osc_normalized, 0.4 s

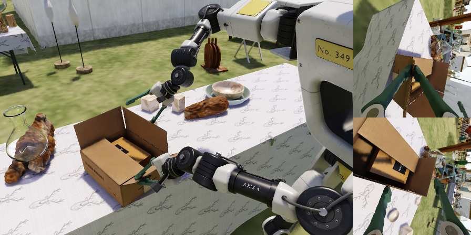R 589 -507 281, 69 -27 -67, 62 -25 74, 124. L 660 -203 190, 57 -55 -61, 28 -57 77, 2. Camera 750 484 856, -27 -81 -52, -95 32 -1

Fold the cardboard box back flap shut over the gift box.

[0.381, 0.193, -0.224, 0.000, 0.000, 0.000, -1.00, -0.001, -0.001, 0.000, 0.000, 0.000, 0.000, 1.00]
